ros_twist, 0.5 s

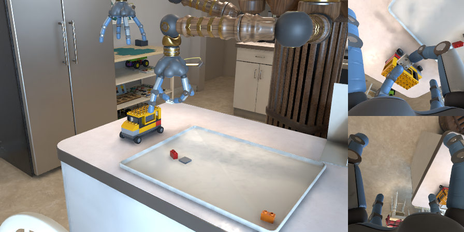R 751 -351 1233, 0 0 -100, 0 100 0, 195, tips 0 -110 179, 109 0 179, 0 109 179, -109 0 179. L 696 190 1056, -1 -1 -100, -49 87 0, 25, tips 0 22 162, 129 0 171, 0 -22 163, -115 0 177. Base. Camera 1128 1309 1439, -35 -87 -35, -93 37 1

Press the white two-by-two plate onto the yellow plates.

right_twist: {linear: {x: 0.000, y: -0.001, z: -0.001}, angular: {x: 0.00, y: 0.00, z: 0.00}}
right_gripper: {position: 0.195}
right_thumb: {thumb_x: 0.000, thumb_y: 0.000, thumb_z: 0.000}
right_index: {index_x: 0.000, index_y: 0.000, index_z: 0.000}
right_middle: {middle_x: 0.000, middle_y: 0.000, middle_z: 0.000}
right_ring: {ring_x: 0.000, ring_y: 0.000, ring_z: 0.000}
left_twist: {linear: {x: 0.169, y: -0.087, z: -0.025}, angular: {x: -0.01, y: 0.00, z: 0.01}}
left_gripper: {position: 0.011}
left_thumb: {thumb_x: 0.000, thumb_y: 0.000, thumb_z: 0.000}
left_index: {index_x: 0.000, index_y: 0.000, index_z: 0.000}
left_middle: {middle_x: 0.000, middle_y: 0.000, middle_z: 0.000}
left_ring: {ring_x: 0.000, ring_y: 0.000, ring_z: 0.000}
cmd_vel: {linear: {x: 0.000, y: 0.000}, angular: {z: 0.000}}
